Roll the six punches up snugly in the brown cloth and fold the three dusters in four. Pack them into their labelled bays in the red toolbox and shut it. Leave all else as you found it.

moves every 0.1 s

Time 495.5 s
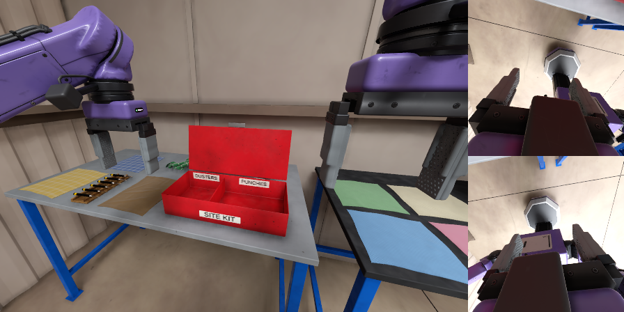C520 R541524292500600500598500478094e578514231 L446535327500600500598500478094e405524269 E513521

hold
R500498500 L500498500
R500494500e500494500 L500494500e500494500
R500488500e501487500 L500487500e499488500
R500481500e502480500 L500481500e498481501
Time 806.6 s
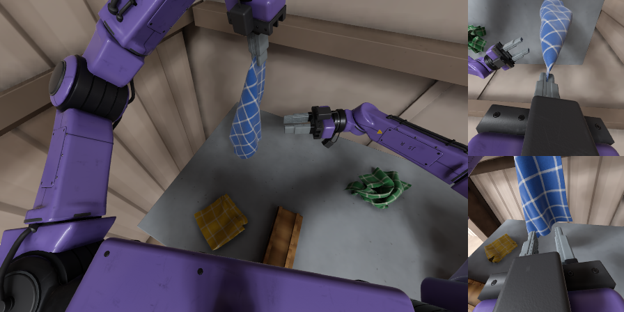C556 R539595346403521511511499599034e624568264 L514547350522595522425503566002e437543314 E509556

hold
hold
hold
hold
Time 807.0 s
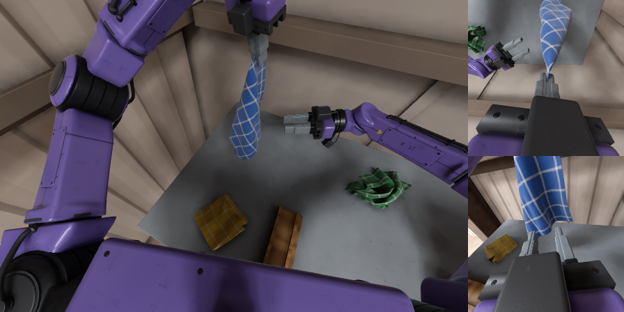C556 R539595346403521511511499599034e624568264 L514547350522595522425503566002e437543314 E509556

hold
hold
hold
hold
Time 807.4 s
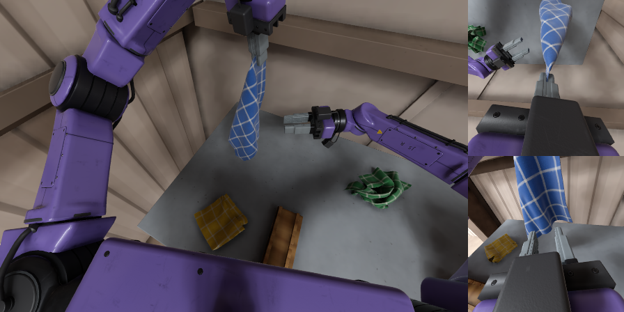C556 R539595346403521511511499599034e624568264 L514547350522595522425503566002e437543314 E509556

hold
hold
hold
hold
R500500500500500500496 L500500500500501500500
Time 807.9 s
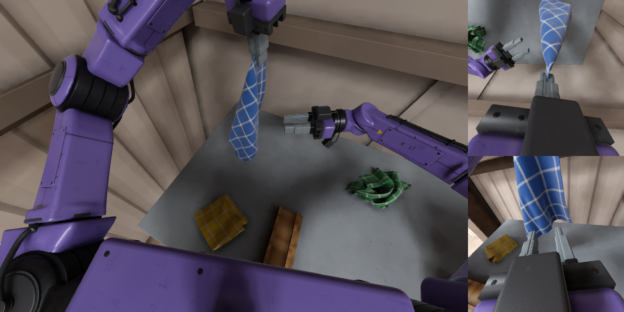C556 R539595346403521511511499599031e624568264 L514547350522595522425503566002e437543314 E509556

R499500501 L500500500500503501500
R499501503502499500500 L500500500500505500500
R499501504503499499500 L500500500500507500500e499498500
R499502506505499499500 L500500500500509500500
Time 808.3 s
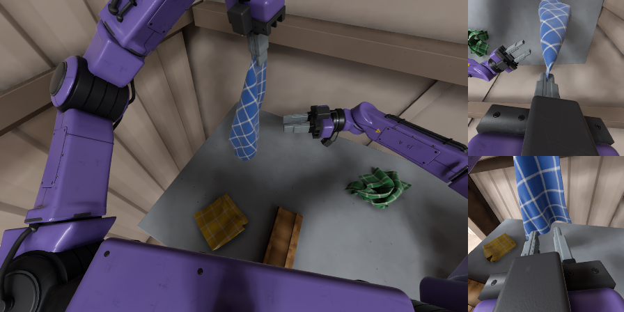C556 R539595347403521510510497599030e624568265 L514548350523595520429502571002e437544314 E509556

R498502507506500499500 L500499500500512500500
R498502508506500500500 L500499499500513500500
R498502508507500500500 L500500500500514500500
R498502508507500499500 L500501500500514500500e498499500
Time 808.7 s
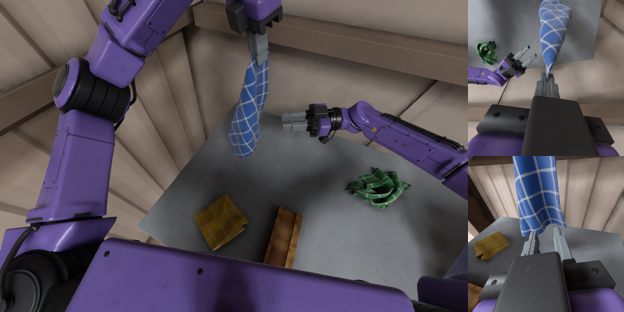C556 R538596350403520512509489599030e623569267 L514548350526595516442502582002e437544315 E509556

R498503508507500499500 L500500500500514500500
R498502508506499499500 L499499500500513500500
R498502508506499500500 L499500500500513500500
R498502509507500499500 L500500500500513500500
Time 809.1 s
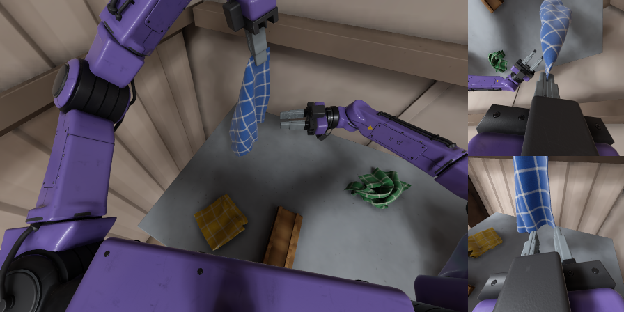C556 R538597353403520512508481598030e621570270 L514548350528595512455502589002e437545315 E509556

R498503508506500499500 L500500500500513500500e500498499
R499502507506500499500 L500499499500512500500
R499501505505500500500 L499499499500510500500
R499500504503500500500 L500500499500507500500
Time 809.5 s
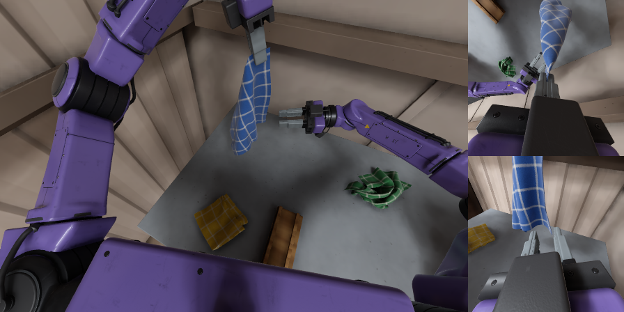C556 R537598356403520514508473596030e620571271 L514547350530595507471502596002e437544315 E509556

R499500503502500500500 L500500500500504500500
hold
R500500500
hold
hold
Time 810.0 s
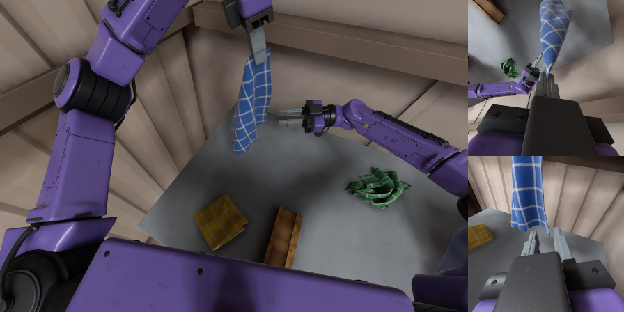C556 R537598357403520514508472596030e620571272 L514547350530595506473502596002e437544315 E509556

hold
hold
hold
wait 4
R499500500
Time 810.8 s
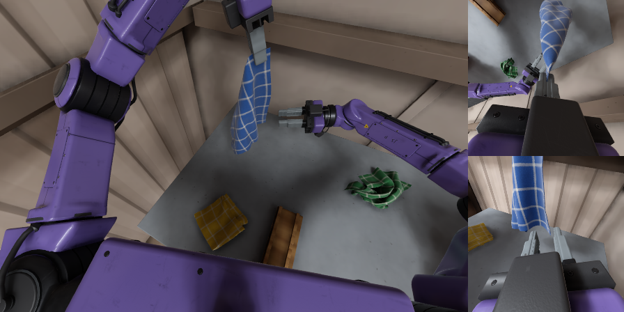C556 R537598356403520514508472596030e620571272 L514547350530595506473502596002e437544315 E509556

R498501501500499501500
R495501502501499501500
R493502503502498502500
R489502503502498502500
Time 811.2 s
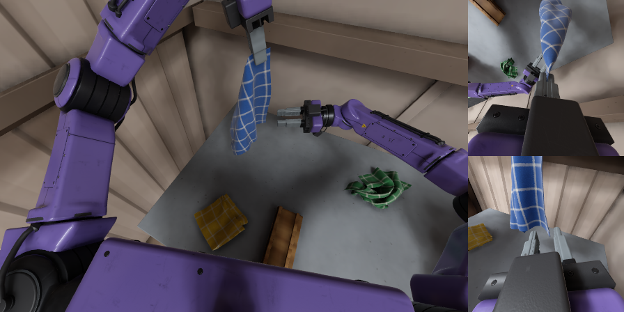C556 R535598357403518513507471595030e618572273 L514547350530595506473502596002e437544315 E509556

R487503504502498502500
R485502505502498502500
R485503505
R484503504
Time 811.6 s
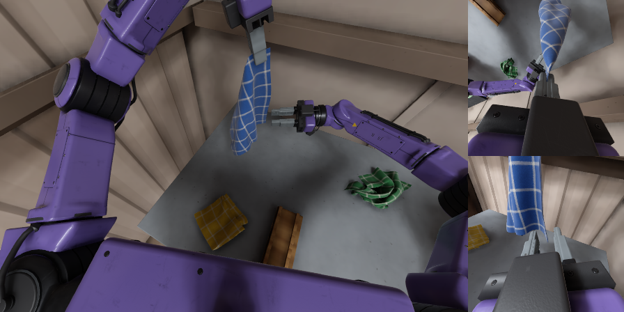C556 R530599359402516510505469595030e615574277 L514547350530595506473502596002e437544315 E509556

R484503504500500501500
R484502502
R485502502
R487502501
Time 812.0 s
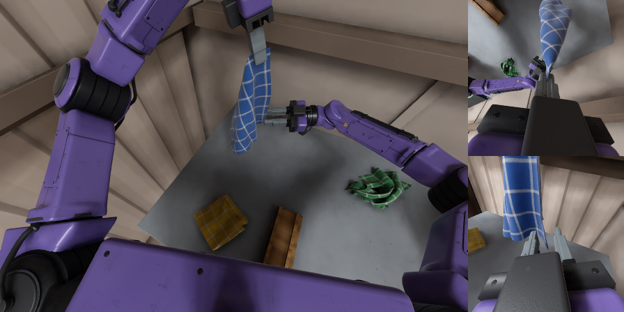C556 R525600360402515510505469595030e613575279 L514547350530595506473502596002e437544315 E509556

R490502500
R493501500
hold
hold
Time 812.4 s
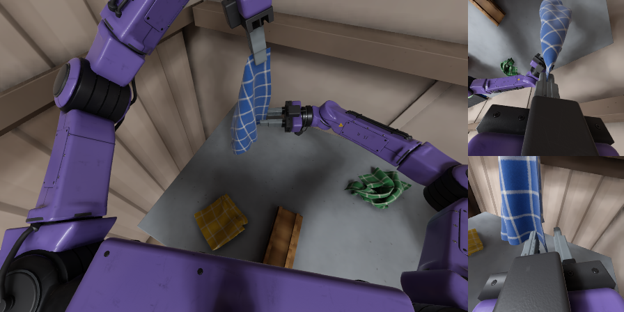C556 R522601360402515510505469595030e612575281 L514547350530595506473502596002e437544315 E509556

R499500499
hold
hold
hold
R500500500500500500494
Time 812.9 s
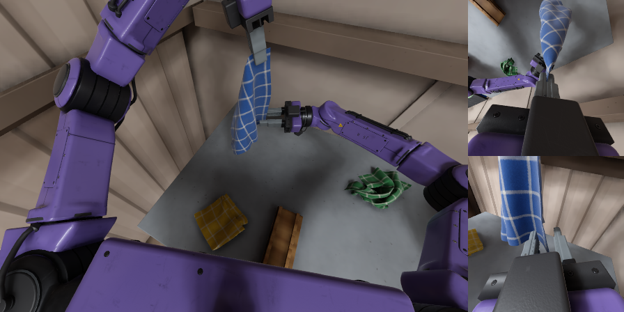C556 R521601360402515510505469595030e612575281 L514547350530595506473502596002e437544315 E509556

hold
R500500500500500500494
R500499500500500500494
R500499500500500500494
